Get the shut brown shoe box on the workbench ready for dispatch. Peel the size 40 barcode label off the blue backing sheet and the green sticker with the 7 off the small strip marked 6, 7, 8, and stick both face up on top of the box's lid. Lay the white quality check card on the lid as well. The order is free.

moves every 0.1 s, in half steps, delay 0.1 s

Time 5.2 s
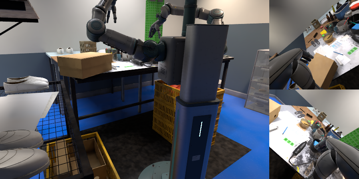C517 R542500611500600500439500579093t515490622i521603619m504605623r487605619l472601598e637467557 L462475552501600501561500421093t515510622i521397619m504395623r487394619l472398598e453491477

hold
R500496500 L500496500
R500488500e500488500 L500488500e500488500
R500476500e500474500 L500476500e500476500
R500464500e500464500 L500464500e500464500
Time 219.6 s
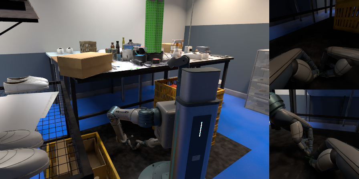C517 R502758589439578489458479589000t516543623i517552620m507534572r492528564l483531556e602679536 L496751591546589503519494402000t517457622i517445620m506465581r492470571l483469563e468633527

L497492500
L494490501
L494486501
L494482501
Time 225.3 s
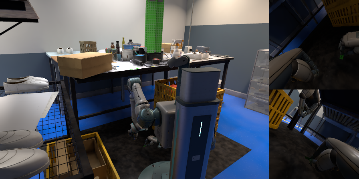C517 R532740581450584520434447553000t516543623i518553620m507533572r492528564l483531556e642685517 L505713564500600501524501403000t517457622i517445620m506465581r492470571l483469563e503581541

hold
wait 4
R500496500 L500496500
R500490500e498492496 L500490500e503490500
R500484500e497482498 L500484500e502484501
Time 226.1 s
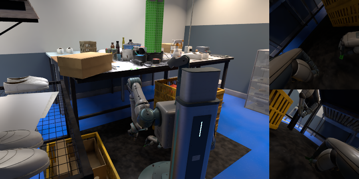C517 R532740581449584520434447553000t516543623i518553620m507533572r492528564l483531556e642685517 L505712564500600501524501403000t517457622i517445620m506465581r492470571l483469563e503580541

R498478499e498476499 L500478500e500478503
R500474500e500472500 L500474500e500472500
R500466500e500466500 L500466500e500466500
R501460498e500460500 L500460500e501458498
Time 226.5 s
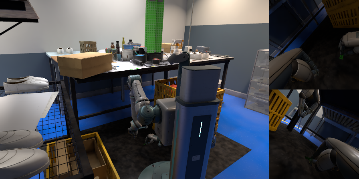C517 R532733581449584520434447553000t516543623i518553620m507533572r492528564l483531556e641678516 L505706564500600501524501403000t517457622i517445620m506465581r492470571l483469563e503573541

R501454498e501458498 L500454500e501454498
R500450500e501458496 L500450500e502448494
R499454502e500460497 L500452500e501452496
R499454502e500460500 L500456500e500454497
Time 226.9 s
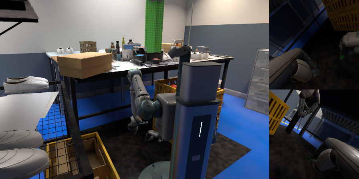C517 R532723581449584520434447553000t516543623i518553620m507533572r492528564l483531556e642669516 L505695564500600501524501403000t517457622i517445620m506465581r492470571l483469563e503563540

R500460500e500460500 L500460500e500460500
R500460500e500458500 L500460500e500460500
R500460500e500458500 L500460500e500460500
R500460500e500460500 L500460500e500460500
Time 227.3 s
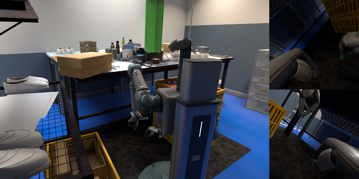C517 R532714581449584520434447553000t516543623i518553620m507533572r492528564l483531556e642660516 L505686564500600501524501403000t517457622i517445620m506465581r492470571l483469563e503554540

R500460500e500458500 L500460500e500460500
R500460500e500458500 L500460500e500460500
R500460500t502513495e500458500 L500462500e500460500
R500458500e500460500 L500458500e500458500
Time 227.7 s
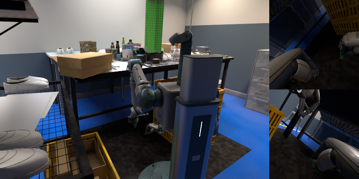C517 R532705581449584520434447553000t516543623i518553620m507533572r492528564l483531556e642651516 L505677564500600501524501403000t517457622i517445620m506465581r492470571l483469563e503545540

R500458500e500460500 L500458500e500458500
R500460500e500460500 L500462500e500460500
R500462500e500460500 L500462500e500462500
R500462500e499460502 L502460501e500460500
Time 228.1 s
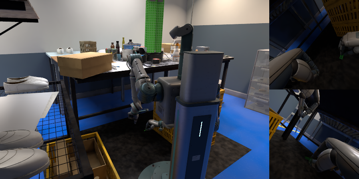C517 R532696581449584520434447553000t516543623i518553620m507533572r492528564l483531556e642642516 L505668564500600501524501403000t517457622i517445620m506465581r492470571l483469563e503536540

R500462500e499460502 L500462500e500460500
R500460500e500460500 L500462500e500462500
R500460500e500460500 L500460500e500460500
R500458500e500460500 L500456500e501456498
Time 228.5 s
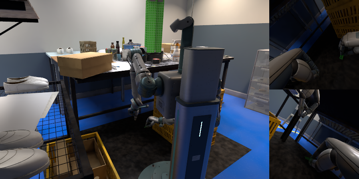C517 R532687581449584520434447553000t516543623i518553620m507533572r492528564l483531556e642633516 L505660564500600501524501403000t517457622i517445620m506465581r492470571l483469563e503527540

R500458500e500460500 L500458500e500458500
R500460500e500458500 L500460500e499460502
R500460500e500458500 L500460500e500460500
R500458500e500458500 L499460502e500458500
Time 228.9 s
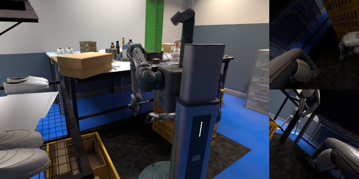C517 R532678581449584520434447553000t516543623i518553620m507533572r492528564l483531556e642624516 L505650564500600501524501403000t517457622i517445620m506465581r492470571l483469563e503518540

R502458501e500458500 L500458500e500458500
R500458500e500458500 L500458500e500458500
R500456500e500458500 L500456500e500456500
R500460500e499458502 L500460500e499460502
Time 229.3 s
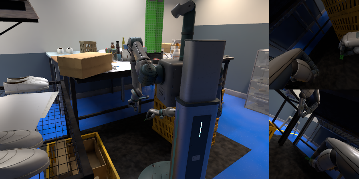C517 R532669581449584520434447553000t516543623i518553620m507533572r492528564l483531556e642615516 L505641564500600501524501403000t517457622i517445620m506465581r492470571l483469563e503509540

R500460500e500458500 L500458500e500458500
R500458500e500458500 L500460500e500458500
R500456500e500458500 L500458500e500456500
R500458500e500458500 L500458500e500458500
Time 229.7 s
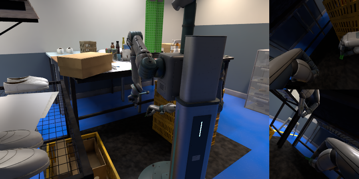C517 R532660581449584520434447553000t516543623i518553620m507533572r492528564l483531556e642606516 L505632564500600501524501403000t517457622i517445620m506465581r492470571l483469563e503500540

R500460500e499458502 L500458500e500458500
R500460500e499458502 L500460500e500460500
R500458500e500458500 L500458500e500458500
R500458500e500460500 L500460500e500458500
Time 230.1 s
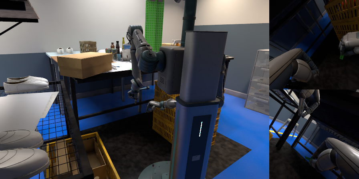C517 R532652581449584520434447553000t516543623i518553620m507533572r492528564l483531556e642599516 L505624564500600501524501403000t517457622i517445620m506465581r492470571l483469563e503493540

R500460500e499460502 L500460500e500460500
R500464500e500460503 L500464500e500464503
R500470500e498460506 L500470500e498470506
R500476500e498466506 L500478500e498476506
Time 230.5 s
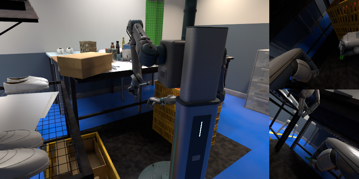C517 R532643581449584520434447553000t516543623i518553620m507533572r492528564l483531556e642588516 L505615564500600501524501403000t517457622i517445620m506465581r492470571l483469563e503483541

R500484500e499478502 L500484500e500484503
R500492500e500490500 L500490500e500490500
Re500498500 Le500494497
hold
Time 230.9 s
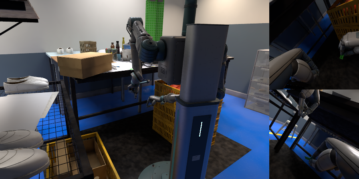C517 R532641581449584520434447553000t516543623i518553620m507533572r492528564l483531556e641585517 L505613564500600501524501403000t517457622i517445620m506465581r492470571l483469563e503481541

hold
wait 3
R500494500e500494500 L500494500e500494500
R500484500e500482500 L500484500e500482500
R500470500e500470500 L500470500e500470500
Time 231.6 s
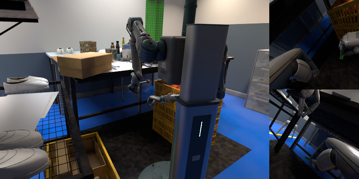C517 R532640581449584520434447553000t516543623i518553620m507533572r492528564l483531556e642585517 L505612564500600501524501403000t517457622i517445620m506465581r492470571l483469563e503480541

R500460500e500462497 L500460500e501460498
R500452500e501460496 L500452500e501450496
R500450497e501460496 L500450500e502448494
R500454500e501458498 L500454500e501452496
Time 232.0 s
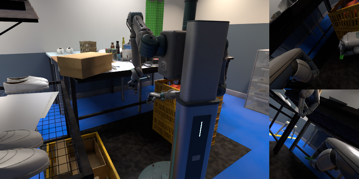C517 R532630581449584520434447553000t516543623i518553620m507533572r492528564l483531556e642575516 L505603564500600501524501403000t517457622i517445620m506465581r492470571l483469563e503469540

R502458501e500460500 L500460500e500458500
R499458502e500460500 L500460500e500458500
R500462500e499460502 L500462500e500460500
R500460500e500460500 L500460500e500460500
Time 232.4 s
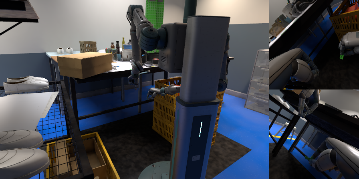C517 R532622581449584520434447553000t516543623i518553620m507533571r492528564l483531556e642568516 L505594564500600501524500403000t517457622i517445620m506465581r492470571l483469563e503462540

R500460500e500460500 L500460500e500460500
R500458500e500458500 L500458500e500458500
R500460500e499458502 L500460500e500460500
R500460500e500460500 L500460500e500460500
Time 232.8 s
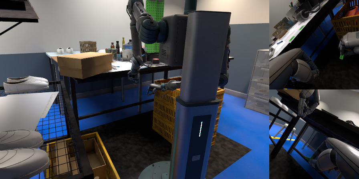C517 R532612581449584520434447553000t516543623i518553620m507533571r492528564l483531556e642557516 L505584564500600501524501403000t517457622i517445620m506465581r492470571l483469563e503451540

R500460500e500460500 L500460500e500458500
R500460500e500460500 L500460500e500460500
R500460500e500460500 L500460500e500460500
R500464500e499460502 L500466500e500464503
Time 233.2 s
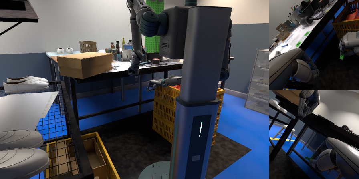C517 R532603581449584520434447553000t516543623i518553620m507533571r492528564l483531556e642548516 L505575564500600501524501403000t517457622i517445620m506465581r492470571l483469563e503442540

R500474500t503513495e498460506 L500474500e499474509
R500486500e498474506 L500486500e498486506
Re499492502 Le499494502
hold
